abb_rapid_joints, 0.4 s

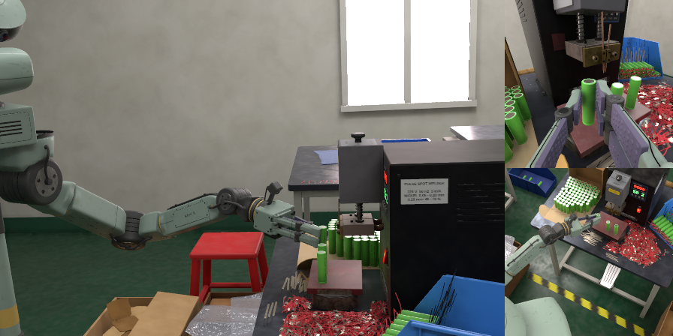R joints -26 53 77 108 -70 -32 -166, 689 -455 113, 19 -97 -17, -98 -19 -1, 17. Torso joints 585. Camera -159 -1353 529, 59 78 -21, 79 -61 -6
MoveAbsJ [-25.9,53.0,76.7,108.2,-70.4,-31.9,-166.1], vmax, fine, tool0;
g_MoveTo 17.1;
Set_torso [584.9];

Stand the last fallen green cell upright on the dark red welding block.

MoveAbsJ [-25.2,44.2,75.4,109.3,-62.7,-29.5,-166.1], vmax, fine, tool0;
g_MoveTo 0.3;
